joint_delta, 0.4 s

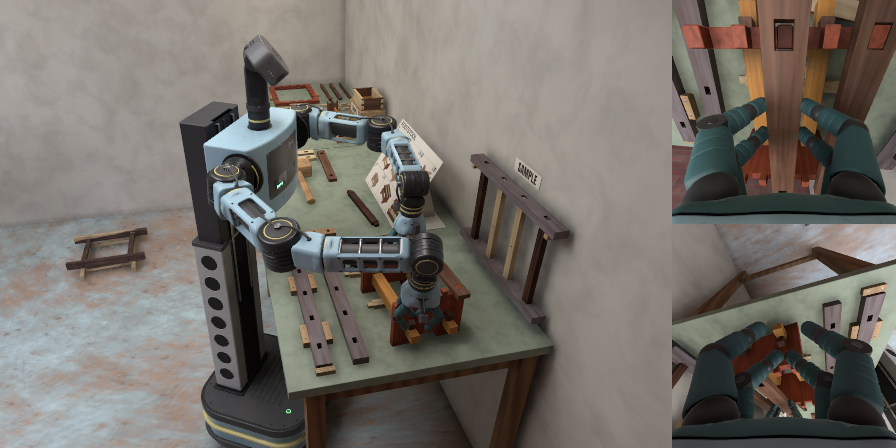R joints 85 43 -77 55 -86 96 -4, 583 -324 194, -6 21 -98, -96 -29 0, 35, tips 18 -25 131, 19 25 131, -19 8 131, -19 -8 131. L joints 91 3 -94 68 -86 86 101, 501 -47 171, -2 -2 -100, 80 59 -3, 29, tips 19 22 130, 19 -23 130, -19 -23 131, -19 22 130. Torso joints 714. Base. Camera 702 -1229 1010, -28 80 -53, 95 33 0

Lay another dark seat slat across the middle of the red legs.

R500499500497500500498499i500500500m500501500r500501501 L485498492493493485496485t500474489i500543474m500543473r500459475 B500500500
